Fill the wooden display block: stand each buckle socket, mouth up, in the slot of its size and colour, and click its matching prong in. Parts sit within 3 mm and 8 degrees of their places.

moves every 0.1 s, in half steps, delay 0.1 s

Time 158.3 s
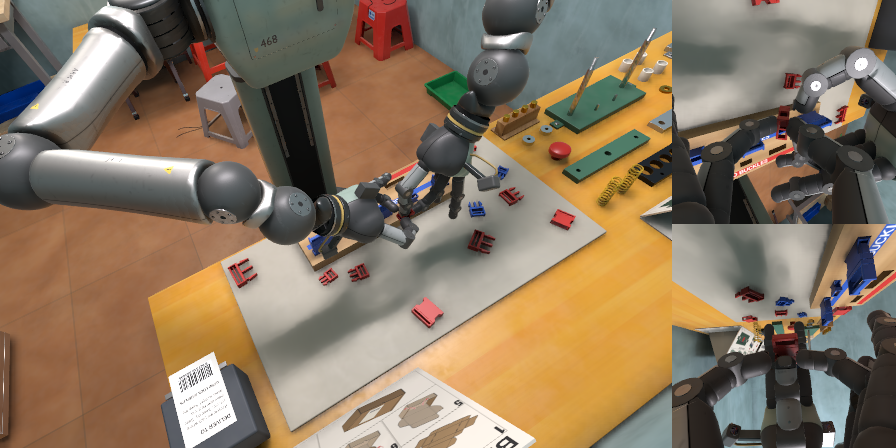C554 R513627345570560540450500587019t500481628i523578645m500518630r477578646e389575336 L518626347450582472428443461003t500510644i523407637m500489646r477407637e584541435

R482484449491498511500t500498501i500517489m500502501r500515490 L480504553531444500500i500507504r500506504e495484503
R500500440484496520500t500496501i500516489m500503501r500518487 L469506557538428498500i500507504r500507504
R516516436475494531500t500494501i500512491m500505501 L464510561541420494500i500507504r500507503
R531528437469492542500t500491501i500508494m500509500r500510492 L461514561539416493500i500506503r500503502
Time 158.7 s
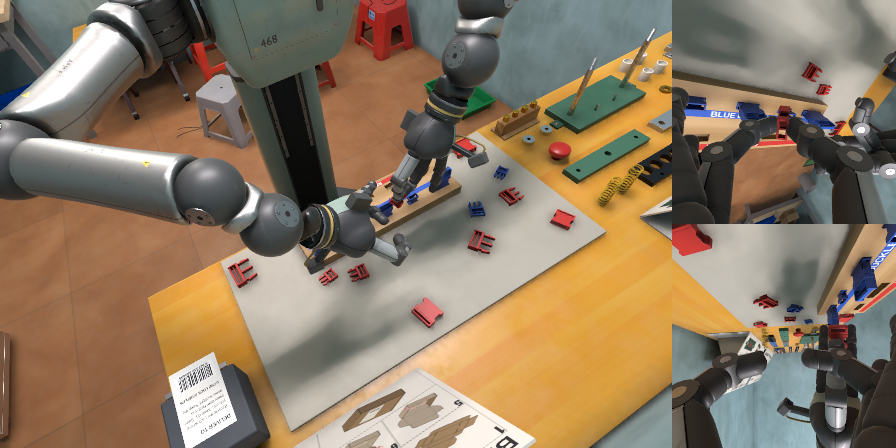C554 R510625335564568536449502586027t500477629i523594636m500522631r477591639e392569335 L515627358460588474449455426003t500510644i523415642m500489646r477415642e584538437

R538538443466492548500t500489503m500511502r500507494 L459518562535412492500i500505502r500503501
R539546452464490551500i500502498r500506494e672436516 L459524560528410491500r500503501e447482441
R537550458466488552500r500504496 L460530552523412491500r500502500e438484434
R533552465468490549500r500504496 L465536543518420494500r500502501e441500436
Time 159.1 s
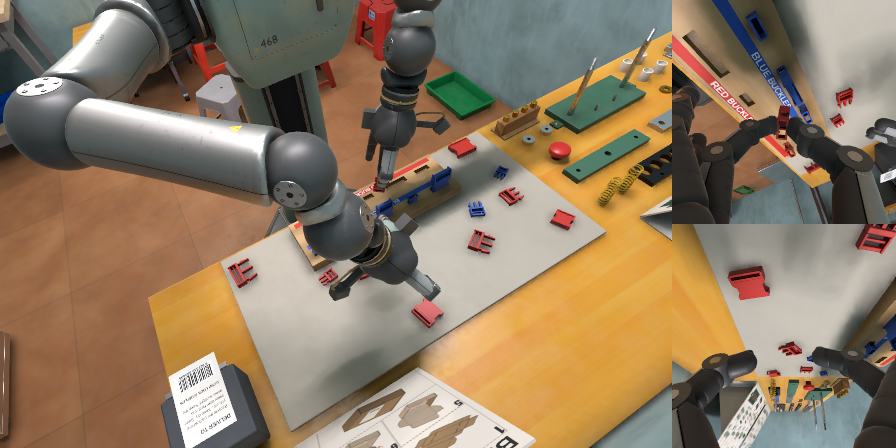C554 R516634321536591521442504582047t500467631i523602630m500532632r477599632e421556335 L506632371481596479506479402003t500510644i523422645m500489646r477421645e576534427

R529554477470492543500i500503497r500502498 L473542533512432494500e450512444
R521548486476492532500i500503497 L484542523507458498500e468520461
R511540493484494523500i500504496 L490536512
R503524500i500503497r500502498 L495520506500498500500
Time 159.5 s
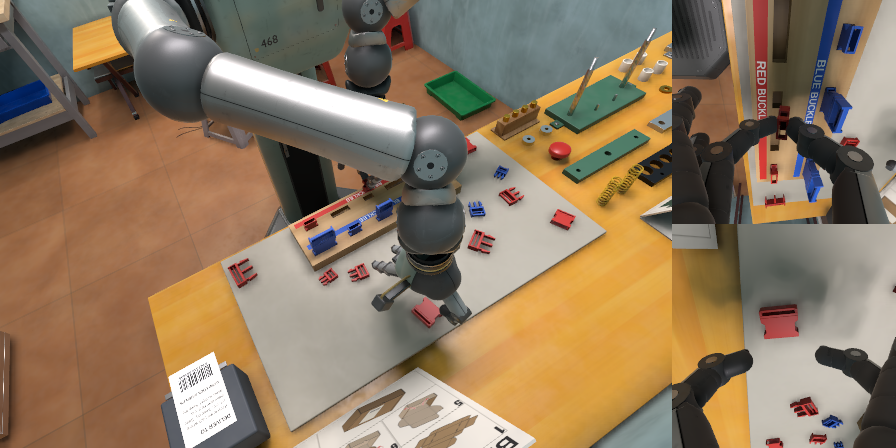C554 R522645314505600504436501577051t500465632i523600632m500534633r477598633e454554346 L501641378494598483550488414003t500510644i523423645m500489646r477422645e565536415

Ri500503498
hold
Ri500503497r500503498
hold
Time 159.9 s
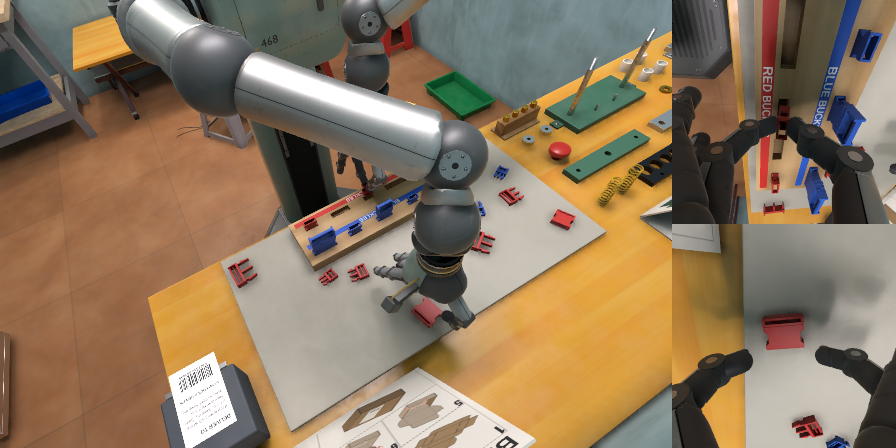C554 R522648314500600500435500576051t500465632i523601631m500534633r477596634e459556349 L500643379495598483551488415003t500510644i523423645m500489646r477422645e564537414

Rr500504497
Rr500505496
hold
R496498505
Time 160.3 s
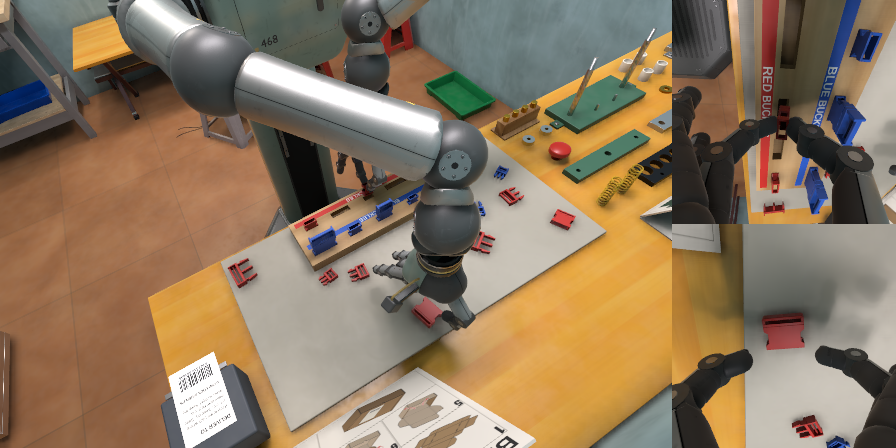C554 R523648314500600500435500576051t500465632i523603629m500534633r477600631e459556349 L500643379495598483551488415003t500510644i523423645m500489646r477422645e564537414

hold
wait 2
Rt500498501m500502502
Rt500490509m500511509
Rt500477514m500525514
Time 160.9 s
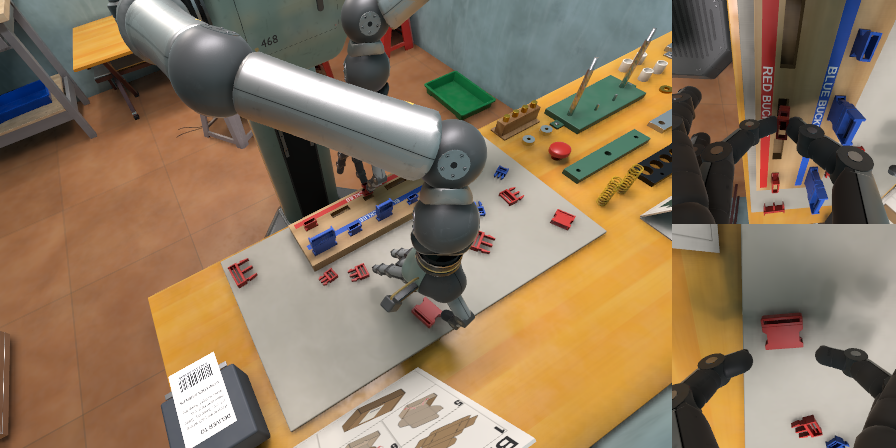C554 R522648314500600500435500576052t500464632i523603629m500534633r477603629e458556349 L500643379495598483551488415003t500510644i523423645m500489646r477422645e565537414

Rt500469513m500532512
Rt500470506m500528505
Rm500517500
Rt500489498
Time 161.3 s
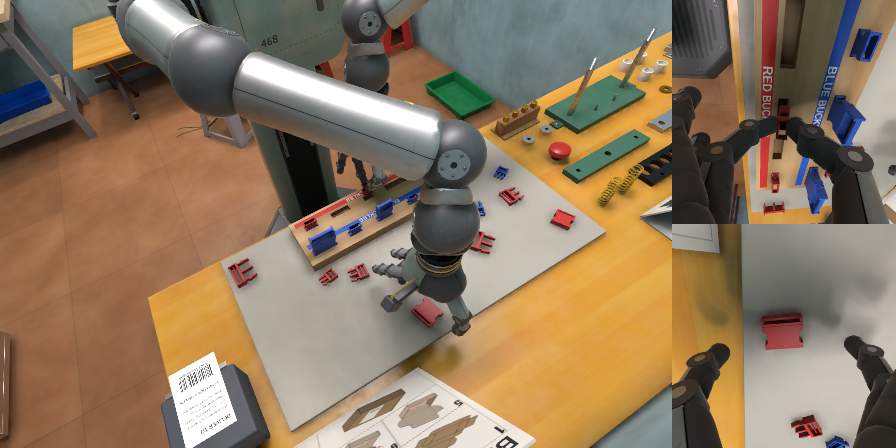C554 R522648314500600500435500576113t500435647i523603629m500567647r477603629e458556349 L500643379495598483551488415003t500510644i523423645m500489646r477422645e564537414

hold
hold
Rt500503500m500495501 L500506500500502503500
Rt500507500m500492500 L500512500
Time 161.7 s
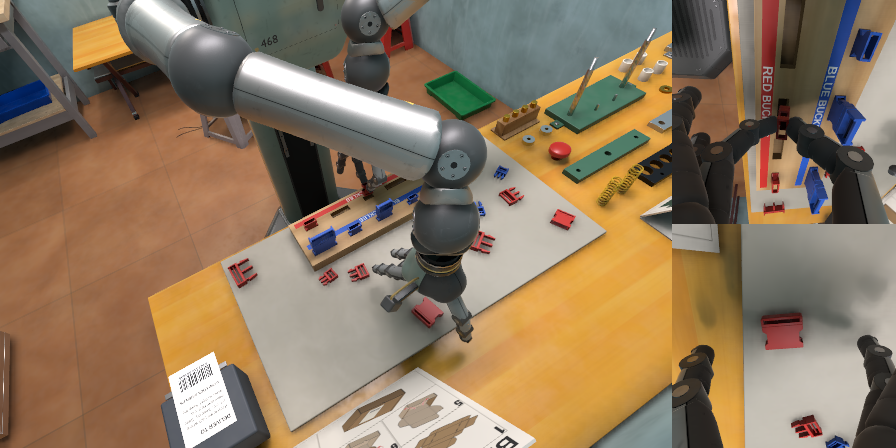C554 R522648314500600500435500576126t500425645i523603629m500574646r477603629e458556349 L500643379495598483551488415003t500510644i523423645m500489646r477422645e564537414

Rt500510500m500489500 L500512500500502503500
Rt500511500m500489500 L499508502
Rt500509500m500489500 L501504506t500472483m500544466
Rt500508500m500489500 L500500510
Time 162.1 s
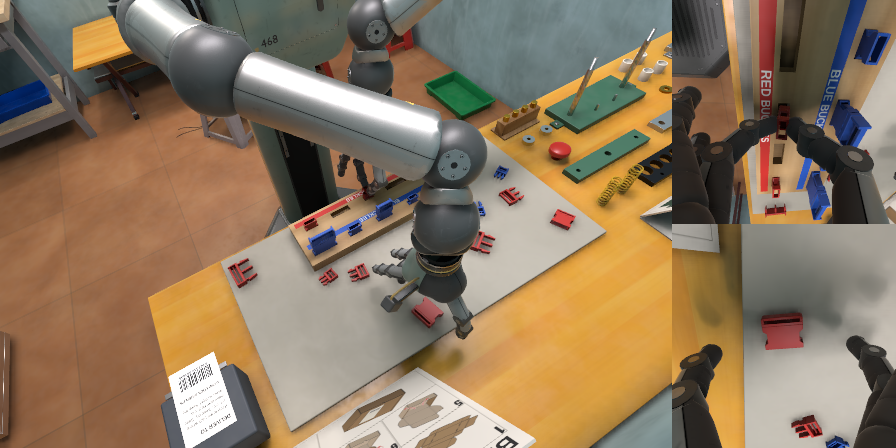C554 R522648314500600500435500576110t500435645i523603629m500563647r477603629e458556349 L500646379492598483550489414003t500510644i523423645m500489646r477422645e566540414

Rt500506500m500489500 L499502507
Rt500506500m500489500 L499506502501500498500
Rt500506499m500488500 L498508496513502497500
Rt500507499m500488500 L498506493523504498500
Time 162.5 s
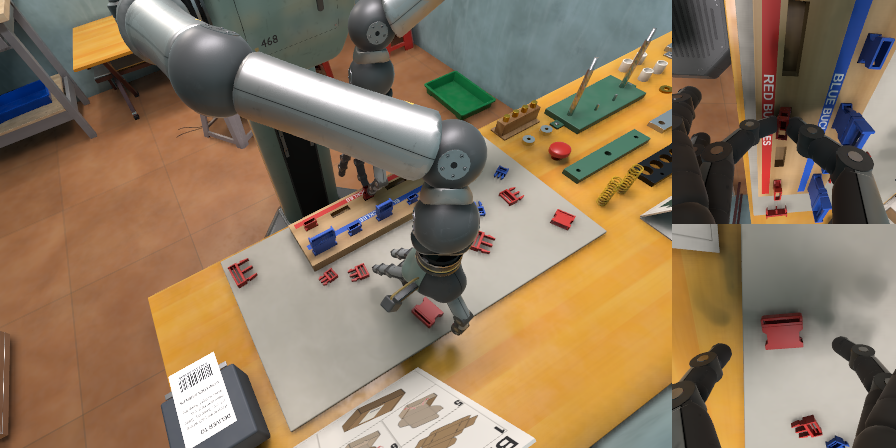C554 R522648314500600500435500576089t500442646i523603629m500550647r477603629e458556349 L501647379493598483550489414003t500510644i523423645m500489646r477422645e566540414

Rt500508499m500488500 L497502495518502500500
Rt500509500m500495500 L498500499
Rt500509500m500495500
Rt500510500m500497500
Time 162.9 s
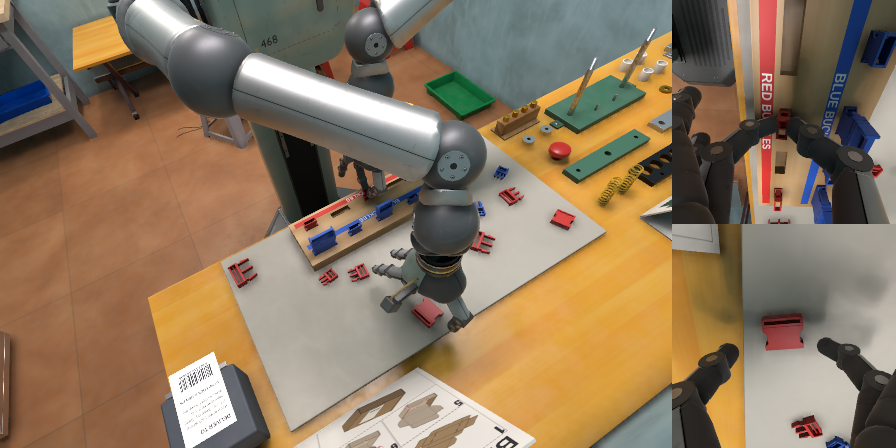C554 R522648314500600500435500576069t500450645i523603629m500537647r477603629e458556349 L500648378493600495549499413003t500510644i523423645m500489646r477422645e564541411

Rt500509500
Rt500509500
R497498500t500502500i500499501m500493499r500499501
Ri500500501m500499500r500500499
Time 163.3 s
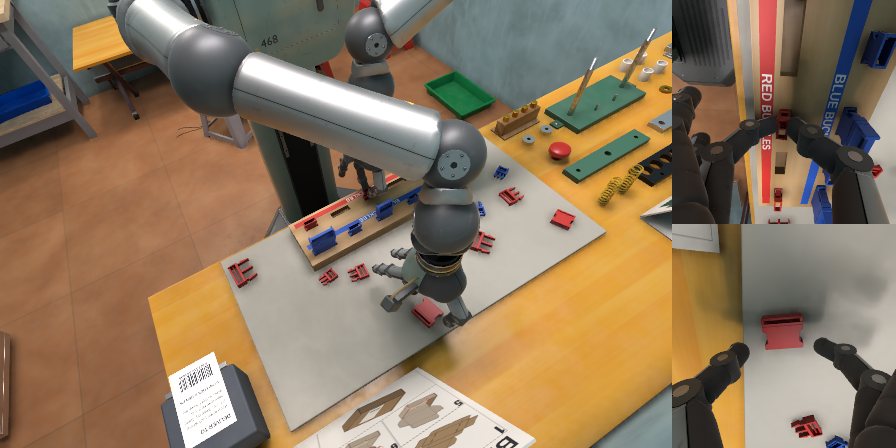C554 R522648314500600500435500576057t500460645i523603629m500535647r477603629e458556349 L500648378493600495549499413003t500510644i523423645m500489646r477422645e564541411

Rt500502500r500500499
Rt500503500r500501499
hold
Ri500501499m500501500
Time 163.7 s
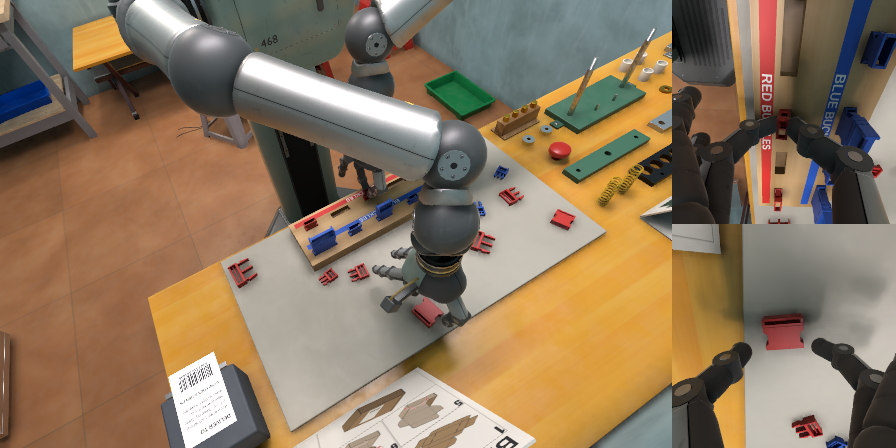C554 R522648314500600500435500576053t500462645i523602630m500533647r477602629e458556349 L501648378493600495549499413003t500510644i523423645m500489646r477422645e564541411

R497504503499500502500r500499501 L500500500507500498500
R500516503t500501500 L498504496520500498500
R502524501 L498506496521500499500t500485493m500526486
R499526502 L498506499511500499500t500499500m500501500
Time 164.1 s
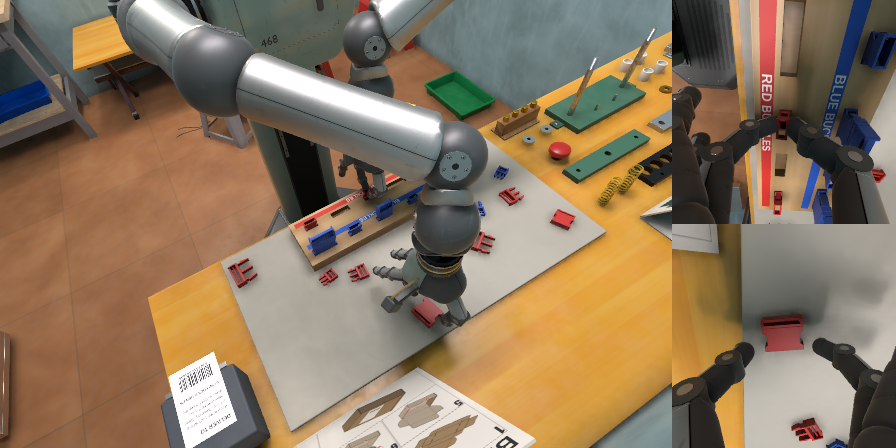C554 R522649314500600500435500576052t500464645i523601630m500534647r477603629e459557349 L500648378494600501548504413003t500510644i523423645m500489646r477422645e562542410

R497520503 Lt500501500m500499500
R497516503
R497510503t500504500m500496500 L500498503t500501499m500501499
Rt500507500m500493500 L499494502t500501500m500500499
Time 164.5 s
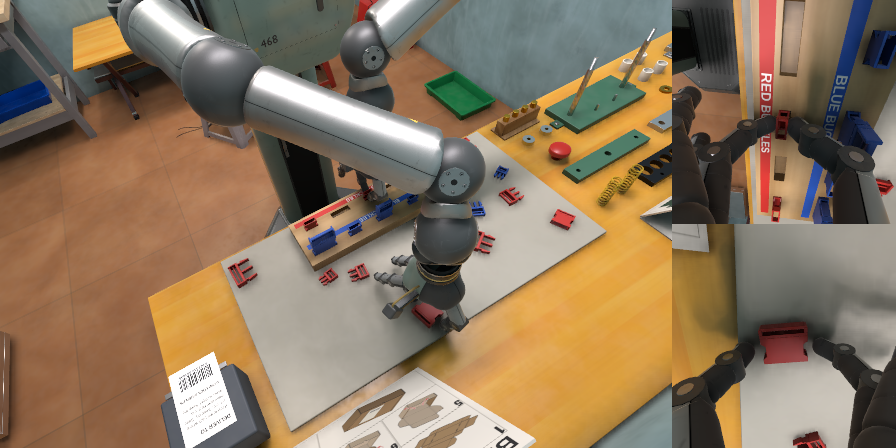C554 R523654314500600500435500576052t500464645i523601630m500534647r477603629e460560350 L500649378494600506548508413008t500512644i523423645m500487647r477422645e560542408

R499500502t500510500m500490500 L500482500t500505500i500498499m500496500r500498499
Rt500504499i500501499m500494499 L500470500t500509500i500488494m500493499r500487493
Rt500509497i500498501m500484496r500495504 L502462501i500483491m500494500r500484491
Rt500515496i500495504m500477493r500494505 L503464500t500505500m500497500r500484491
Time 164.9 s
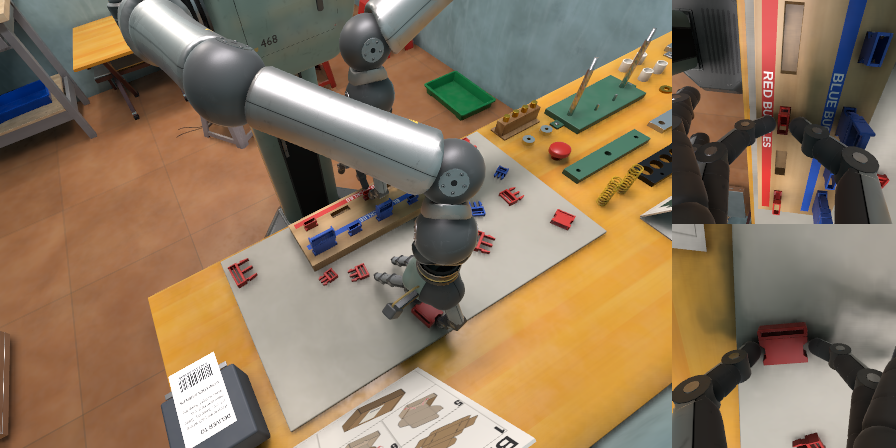C554 R523654314500600500435500576040t500470645i523601631m500529647r477603629e461560350 L501645378494600506548508413014t500516644i523420644m500484646r477420644e560540409

Rt500516496i500493505m500477493r500494505 L508464496499508502500t500503501i500487491r500487491e506476515
R496496502t500516496i500494504m500480494r500494505 L513460490496520505500i500490492r500490492e512472523
R496494502500498500500i500496503r500494505 L519458487492532509500r500493494e523474532
R497488503r500493505 L524456481486544514500
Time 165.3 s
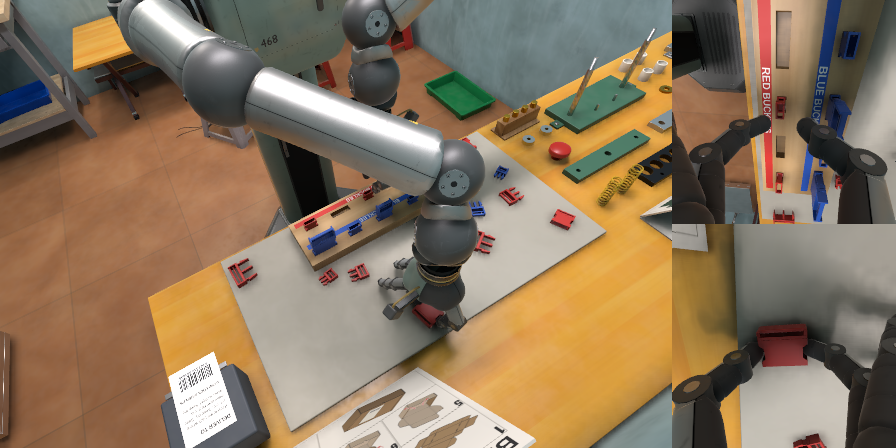C554 R523654314500600500435500576035t500472644i523591639m500525646r477596634e460560349 L502637376493600505542508410023t500521645i523402633m500481646r477401633e562535413

R499474504i500501499r500493504 L529454474482554516500i500498498r500496496
R497458507500502500500m500479493r500493504 L531456471478558518500
R489446514502504494500r500493504 L534458468475558518500i500499499
R480436525508506484500i500502499r500493504 L535460464470560517500r500497498
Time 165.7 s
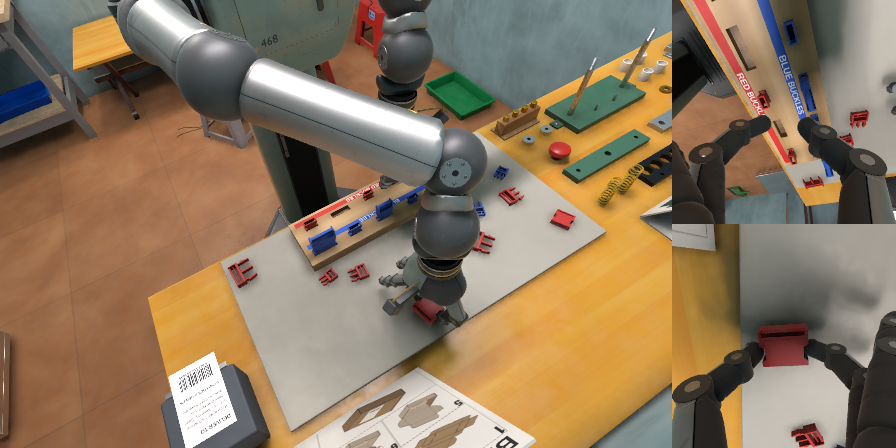C554 R522649314500600500435500576035t500473644i523587641m500525646r477588640e459557349 L508628371482598497505498400023t500522645i523398630m500481646r477400631e571531424

R471434536516508471500r500493504 L532462461467560515500e538502549
R465436546520508460500 L532466461466558513500r500497497e532504544
R459440557524510452500 L530470460464556512500r500499499
R459446567529510446500 L530476457461556510500
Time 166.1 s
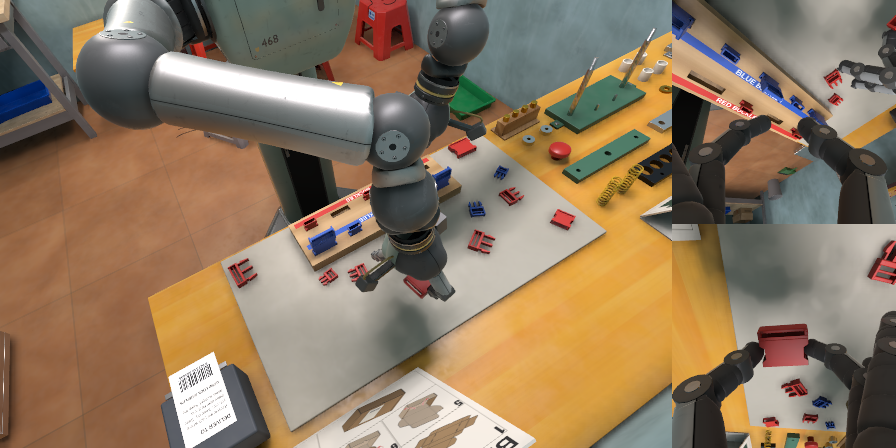C554 R518636322519598508439505579035t500473644i523588641m500525646r477581644e434551339 L516620362466593486464473411023t500522645i523398629m500481646r477398630e580531435

R463458571531510443500 L527484457461552507500
R468470574533508444500 L523492456461550504500
R481486567530506450500e379576512 L512502463467542502500
R499504556525504456500e420568512 L500514474474530500500
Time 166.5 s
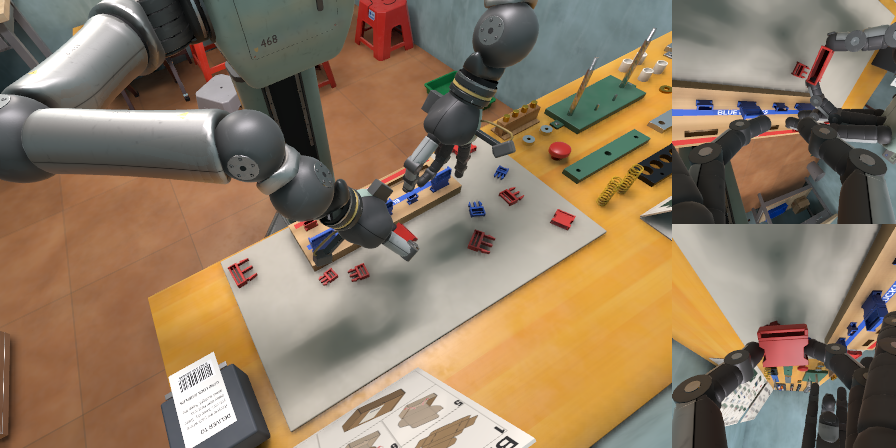C554 R511627337556579524448511585034t500473644i523588641m500525646r477579645e396563334 L522616352453585476436449443023t500522645i523398629m500481646r477398629e584535440

R510512539518502468500 L494516485483518499500
R508508519 L497508495493508499500
R502502507504500495500
hold
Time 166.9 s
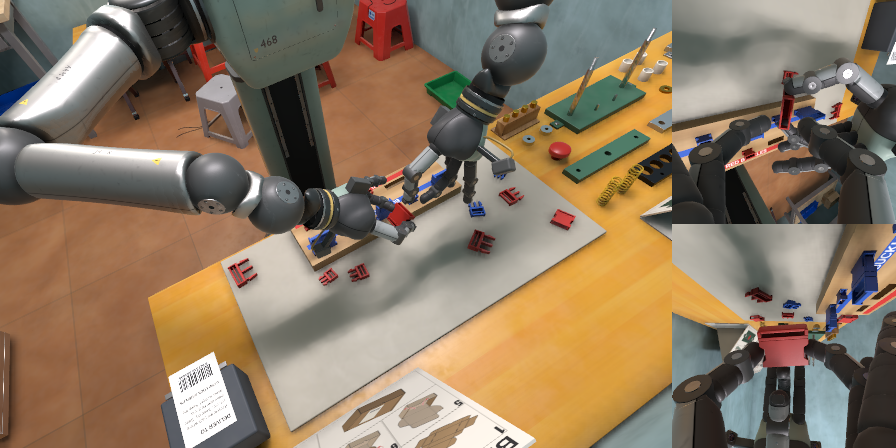C554 R512628345573561532453511587034t500473644i523588640m500525646r477579645e385573337 L522619348450582473428443461023t500522645i523398629m500481646r477398629e585537438

hold
hold
hold
R502498501
hold
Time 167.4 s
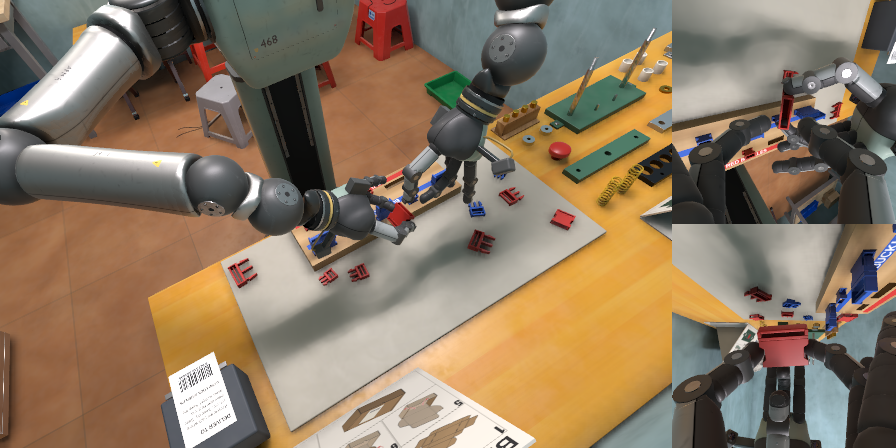C554 R512628345573560532453510588034t500473644i523588640m500525646r477579645e385574337 L522619348450582473428443461023t500522645i523398629m500481646r477398629e585538438

R500498503
hold
hold
L489508501490500497500
L480518502481500495500
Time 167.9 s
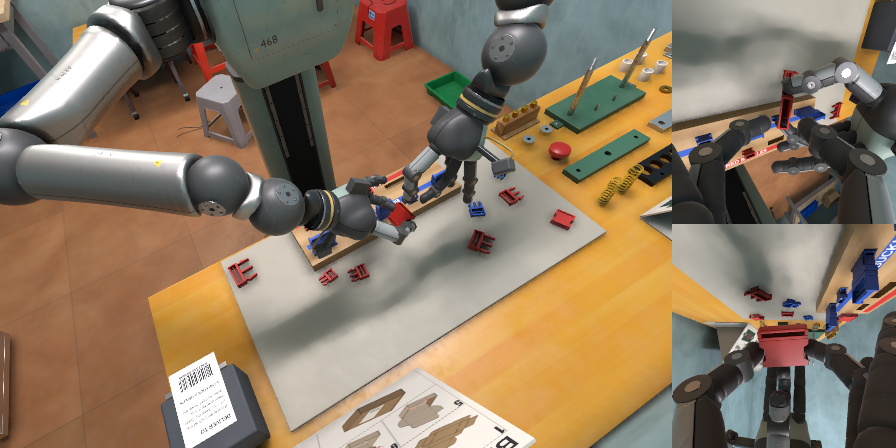C554 R512628345573560532453510588034t500473644i523588640m500525646r477579645e385574337 L521619348450582472428443461023t500522645i523398629m500481646r477398629e585538438

L482516503485500496500
L490512500
L493512497
L491514495
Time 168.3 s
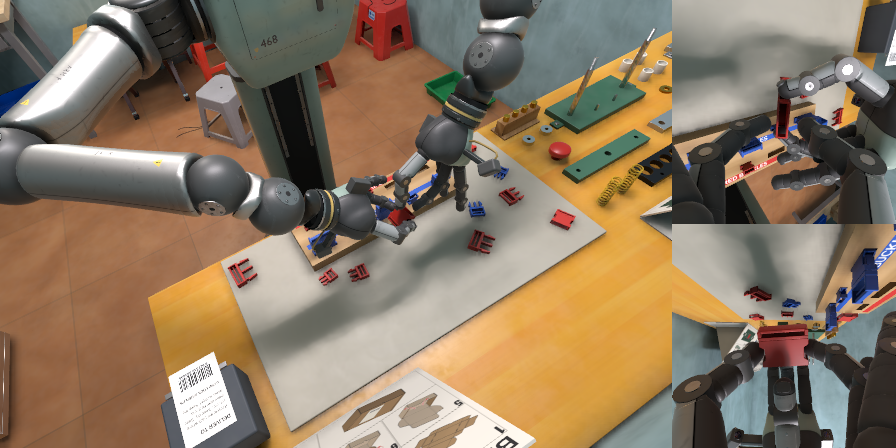C554 R512628346573560532453510588034t500473644i523588640m500525646r477579645e385574337 L518622347452580465426441466023t500522645i523398629m500481646r477398629e586540438

L491510498
R500498503 L493506499t500498500m500501500
L496502499t500495500m500504500
L497502500t500495500
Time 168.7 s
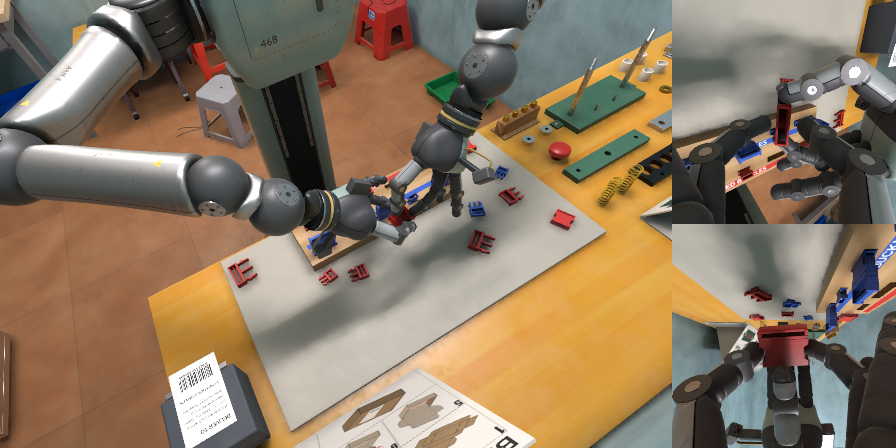C554 R512628345573560532453510588034t500473644i523588640m500525646r477579645e385574337 L517625346452581465426441466022t500521645i523398629m500481646r477398629e585541436

Lt500495500m500504500e498498496
Lt500495500m500504500
Lt500495500m500504500
Lt500495500m500505500
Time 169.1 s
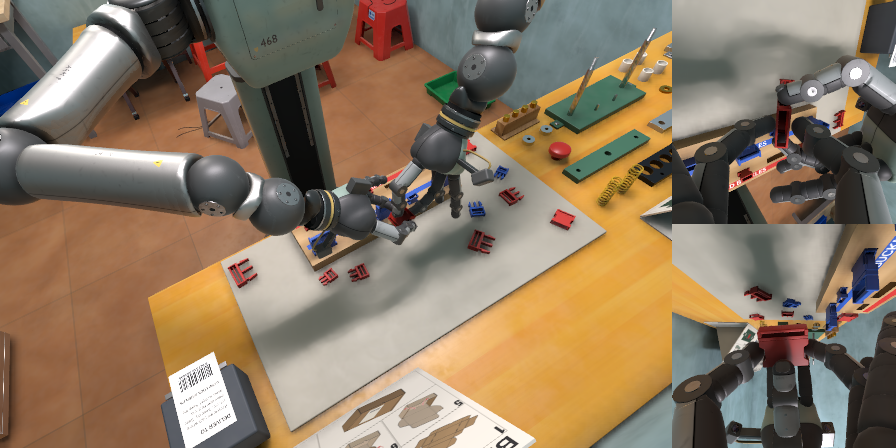C554 R512628345573560532453510588034t500473644i523588640m500525646r477579645e385573337 L517625346452580465427441466012t500515645i523398629m500485646r477398629e585540436

Lt500499500m500501500
Rt500510497m500485496 Lt500488495i500503502m500517492r500503502
Rt500504499m500495499 L500496503t500477487i500506505m500534479r500506505
R499496502t500499500m500501500 Lt500469480i500506505m500543468r500506505
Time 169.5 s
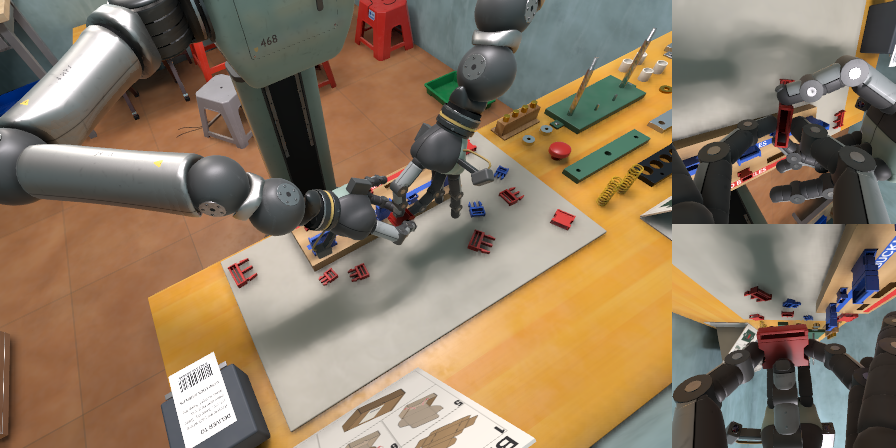C554 R512628345573560532453510588034t500473644i523588640m500525646r477579645e385573337 L517625346452580465427441466007t500513645i523399630m500488646r477399631e585541436

R493492499 L503496503i500506505m500542469r500506505
R485486496t500499500 L503500505t500471482i500506505m500543469r500506505
R470478489t500499500m500500499 L500504518502496501500i500507505r500507505
R457468483498498499500t500498500m500501500 L492504532506488502500i500507504r500507504
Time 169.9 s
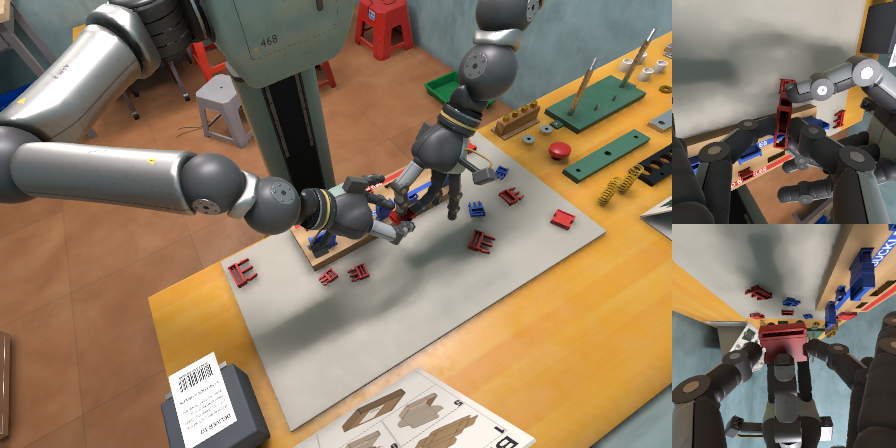C554 R510626345573560532453510588038t500471645i523588640m500527646r477579645e384573337 L517625347452580465427441466005t500511644i523406636m500488646r477406636e585540436

R446462477490492497500t500494500i500505496m500506500r500509495 L473502540522468502500i500507504r500507504
R437458469478484495500t500501500i500514489m500500501r500523484 L456500541536446503500t500472483i500507504r500507504e475476474
R427458463463468495500t500506501i500514489m500495501 L442504543543430501500i500507504r500507504
R419456460449454492500t500511500m500490500 L435506542544422497500i500507504r500507504
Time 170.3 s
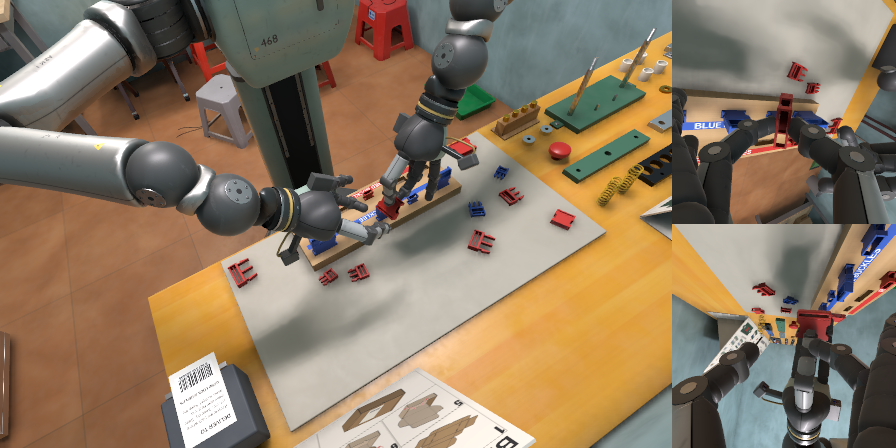C554 R498618338572562532446522581043t500469645i523594637m500529646r477592637e374569341 L510626355460586468443449435005t500511644i523414641m500488646r477414641e584538436

R419458457442448492500t500502500m500497500r500506495 L436508541542416493500i500507503
R417460456440442495500t500501500m500499500 L434512539538412492500
R417462456440438495500t500502500m500498500e491450511 L436518538532412490500e401478419
R420464456440434495500t500502500e497448510 L438526538527412489500e393486423
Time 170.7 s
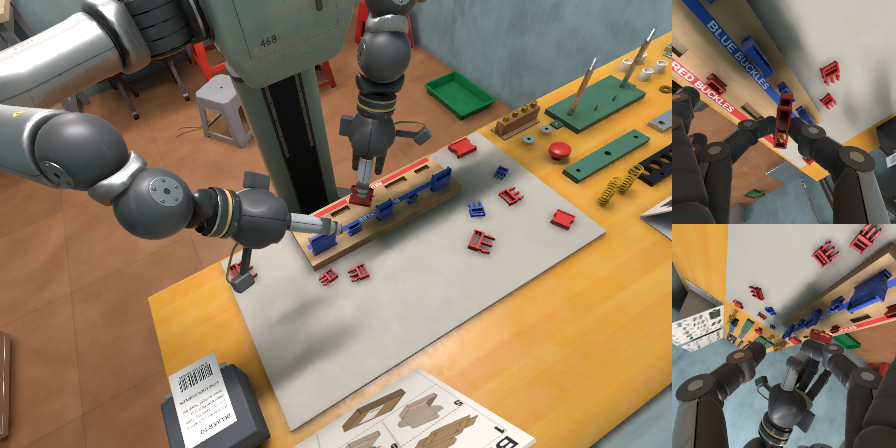C554 R480609329563571531423552538032t500474645i523602629m500524646r477602629e367560345 L496629363482596477495476403005t500511644i523422645m500488646r477420644e569532421

R423470458444434496500t500508498i500498501m500489497r500497502 L448532532519418490500
R428476462448436497500t500502500i500500499m500498500r500501500 L457540527512428492500
R444492470458446497500t500502500i500501499m500498500r500501500 L472540519507456495500
R464506478471458497500t500506499i500498502m500492498r500499502 L486536511503484500500
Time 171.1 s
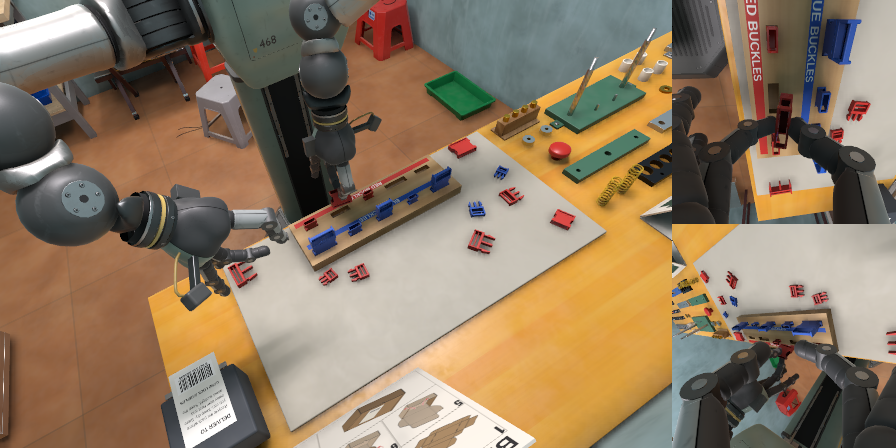C554 R463604319554580528423560478021t500479644i523601630m500518645r477602629e366551348 L485637370500599486546487412005t500511644i523422645m500488646r477420645e549533406

R482508490483476499500t500499500i500501500m500501500r500499500 L497524507
R496502499t500505499i500498502m500494498r500499501 L500508503
Rt500498501i500502499m500505502r500502498
hold
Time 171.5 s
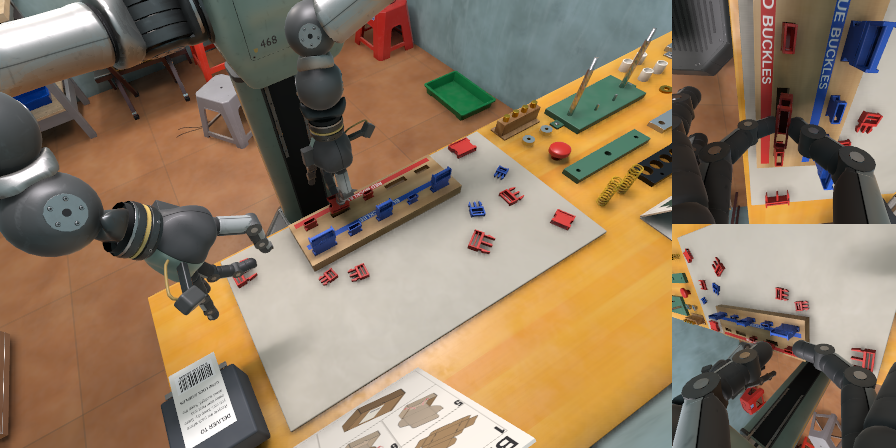C554 R459605317551582527428557461016t500481644i523601630m500515645r477602630e366549348 L484641370500599486549488414005t500511644i523422645m500488646r477420645e546536403

Rt500498501
Rr500502498
hold
R502498504
R502498504
hold
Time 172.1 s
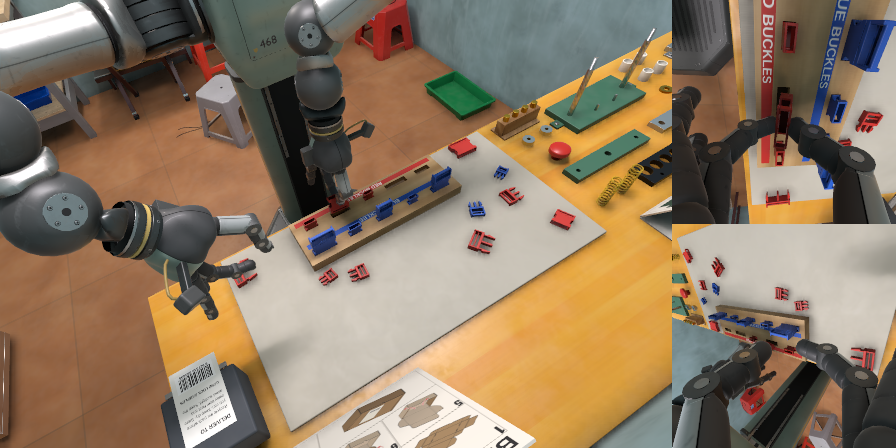C554 R459605317550582527428557461021t500480645i523601630m500519647r477601630e366549348 L484641370500599486549488414005t500511644i523422645m500488646r477420645e546536403

Rr500502498
hold
L500500503500498500500
L500506503500494503500
L500512503500494503500
L502512501500496503500
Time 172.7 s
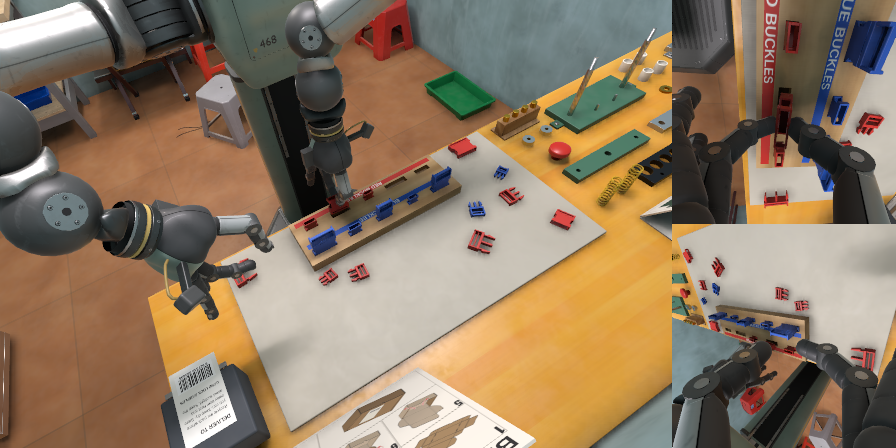C554 R459605317550582527428557461021t500480645i523601630m500519647r477601631e366549348 L484642370499599487552489415005t500511644i523422645m500488646r477420645e546537403

L502508504
L502502510
L502502510
L502504504
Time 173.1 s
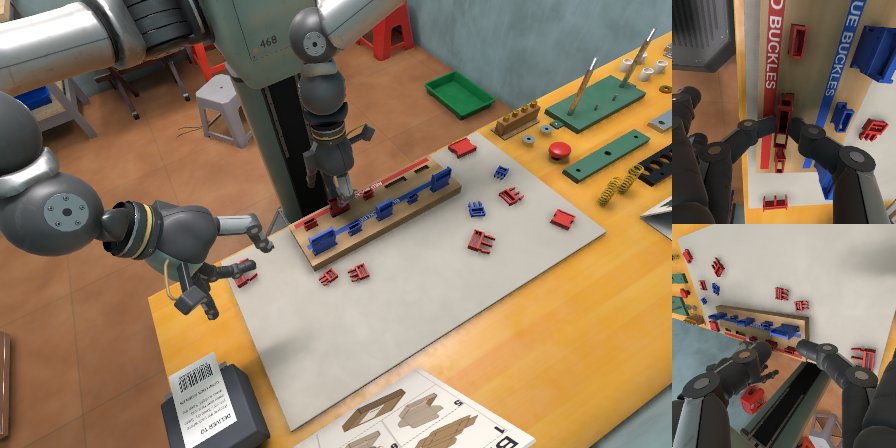C554 R459605317550582527428557461021t500480645i523601630m500519647r477601631e366549348 L485644371499599487552489416005t500511644i523422645m500488646r477420645e547539403

L502506501504500501500
L501506496516502503500
L499504494519502502500
L501502498
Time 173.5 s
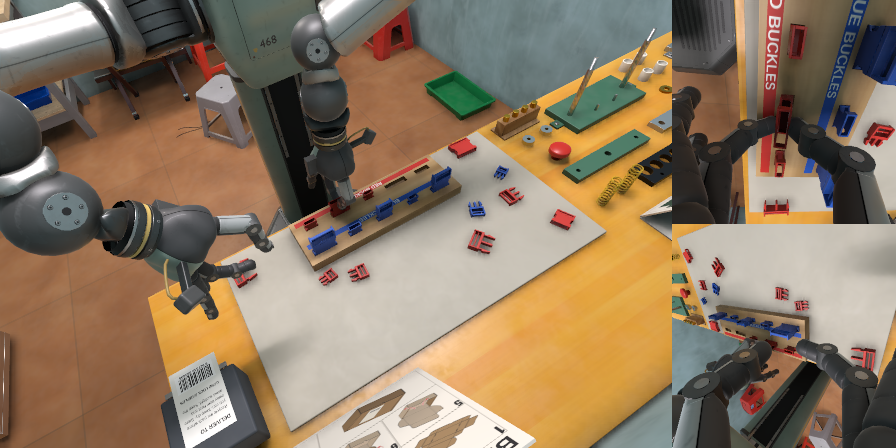C554 R459605317550582527428557461021t500480645i523601630m500519647r477601631e366549348 L485645370497600494552496415005t500511644i523422645m500488646r477420645e547540402

hold
Lt500472484m500543468r500501500
hold
hold
L501502498513500503500r500501500
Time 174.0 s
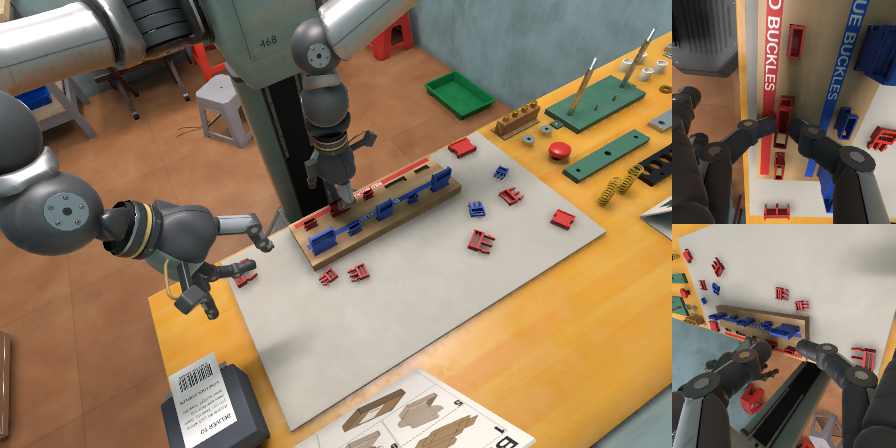C554 R459605317550582527428557461021t500480645i523601630m500519647r477601631e366549348 L485646370497600496552498414005t500511644i523422645m500488646r477421645e547541402

L502506494522500505500t500478489m500535478
L501508496516500505500t500492497m500513495
R500496503 Lt500501500m500500501r500499500
Lm500499500
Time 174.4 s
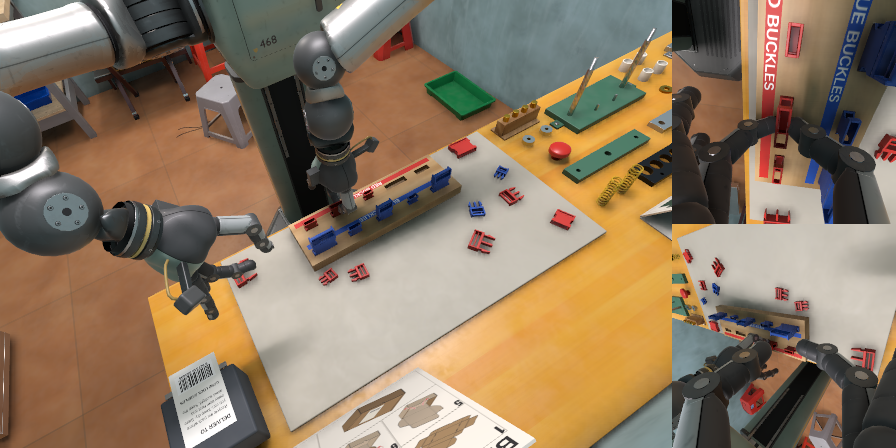C554 R459605317550582527428557461021t500480645i523601630m500519647r477601631e366549348 L485647369494600507551509415006t500512644i523422645m500488646r477422645e546543400

hold
L500496503t500500499m500500499
R500496500 L500488503t500503499i500498499m500498499r500499499
L503474503t500508500i500491495m500494500r500491495e498480506
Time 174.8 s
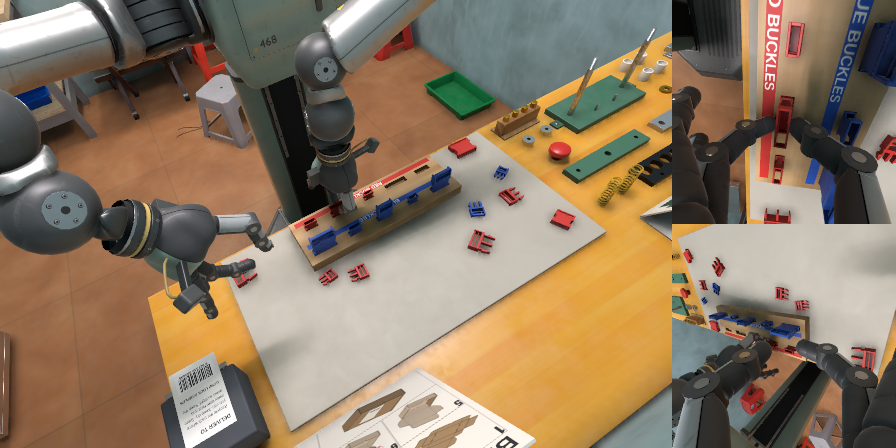C554 R459605317550582527428557461021t500480645i523601630m500519647r477601631e366549348 L485647369494600507551509415010t500513644i523422645m500486646r477421645e546543400

L503464503500498500500t500510501i500486493m500493500r500486492
R499496504 L502466501501484498500t500507501i500482490m500496500r500484490
L503470497503466497500t500503501i500487492r500485490
L504472488501442496500t500504500i500489492m500497500r500490492
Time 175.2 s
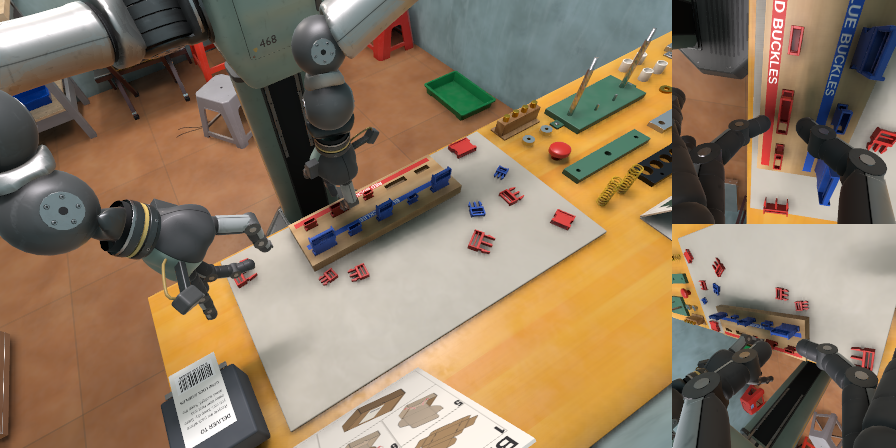C554 R459605317550582527428557461021t500480645i523601630m500519647r477601631e366549348 L485641369494600507556509417024t500521644i523409638m500480646r477409638e546539402

R500498503 L506472479502420494500t500507500m500493500r500493494
L508474471502406494500i500496497e493500497
L511478465501402493500i500496496r500498498e483486499
L511482458501396493500r500498498e478488495
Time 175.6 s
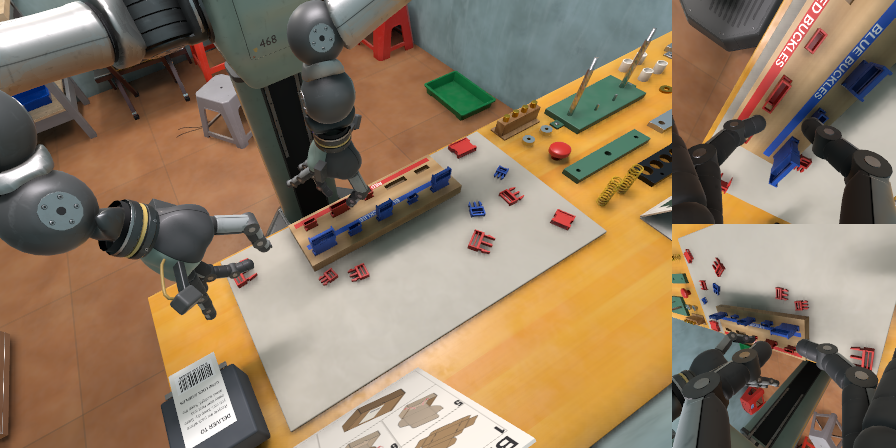C554 R459604317550582527428557461021t500480645i523601630m500519647r477601631e366549348 L486635364495600506591508459034t500526645i523400632m500475646r477402633e547539402

L512488453501394493500e475492493
R503500503 L515494450501392493500r500495496e473502489
L515500450499390492500e470504489
L515506450498392493500e473512486
